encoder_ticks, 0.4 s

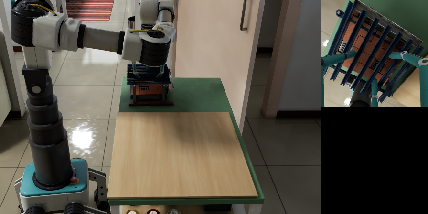R joints 84 15 -86 95 -99 92 -6, 450 85 101, 0 1 -100, -9 -100 -1, 85, tips 0 -56 199, 40 22 199, -39 23 200. Torso joints 310. Camera 264 -1342 840, 14 83 -53, 99 -16 2
3008,2219,1074,3129,923,3098,1985,85,0,-56,199,40,22,199,-39,23,200,310

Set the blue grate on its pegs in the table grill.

3021,2214,1084,3127,937,3110,1988,97,0,-60,199,50,27,199,-49,28,199,309
